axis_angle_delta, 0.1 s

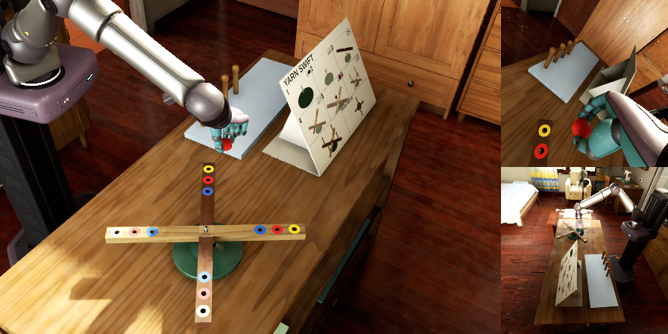R 614 -58 183, 0 1 -100, 11 99 1, 29, tips 15 26 124, 24 69 125, 6 69 125, -10 43 56, -22 42 51. Camera 929 -912 979, -20 69 -69, 96 29 2

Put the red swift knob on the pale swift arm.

position: 1.2 -7.2 -0.2; rotation: -0.19 0.21 -0.96 0.7; gripper: 1.3; thumb: 0.2 2.1 -0.6; index: -0.2 -1.1 -0.3; middle: 0.0 -1.0 -0.3; ring: 0.0 0.0 0.0; little: 0.0 0.0 0.0
